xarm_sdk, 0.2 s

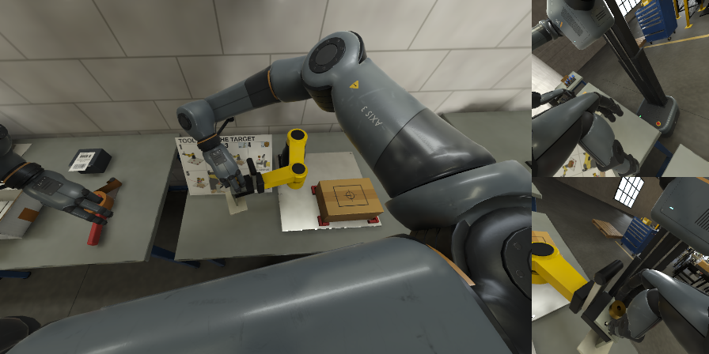R 431 14 328, 1 -12 -99, -96 -29 3, 32, tips 16 23 124, 26 72 125, 6 71 125, -13 41 63. L 397 423 353, -2 -1 -100, 51 86 -2, 77, tips 17 0 124, 28 -93 125, 6 -93 125, -13 -41 66. Base. Head -13 58. Camera 118 -14 826, 52 -12 -85, -22 -98 0
right.set_servo_cartesian([431.2, 14.0, 328.4, 178.5, -6.7, -73.1])
right.set_gripper_position(280)
right.move_thumb(16.4, 23.1, 123.6)
right.move_index(25.8, 71.8, 124.6)
right.move_middle(5.6, 70.6, 124.5)
right.move_ring(-13.2, 40.5, 62.7)
left.set_servo_cartesian([396.9, 422.5, 352.6, -178.9, -0.6, 149.5])
left.set_gripper_position(683)
left.move_thumb(17.0, 0.3, 123.6)
left.move_index(27.8, -93.2, 124.8)
left.move_middle(5.6, -93.4, 124.5)
left.move_ring(-13.2, -40.7, 66.3)
base.move(0.0, 0.0, 0.0)
head.move(-12.6, 58.1)

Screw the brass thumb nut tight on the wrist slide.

right.set_servo_cartesian([430.4, 14.3, 329.3, 175.3, -5.7, -45.3])
right.set_gripper_position(262)
right.move_thumb(16.7, 23.9, 123.7)
right.move_index(25.7, 69.8, 124.9)
right.move_middle(5.6, 70.0, 124.7)
right.move_ring(-13.3, 39.9, 66.2)
left.set_servo_cartesian([396.5, 422.4, 353.0, -178.9, -0.5, 149.5])
left.set_gripper_position(680)
left.move_thumb(16.9, 0.0, 123.6)
left.move_index(28.2, -94.0, 124.7)
left.move_middle(5.6, -93.8, 124.5)
left.move_ring(-13.4, -40.8, 65.8)
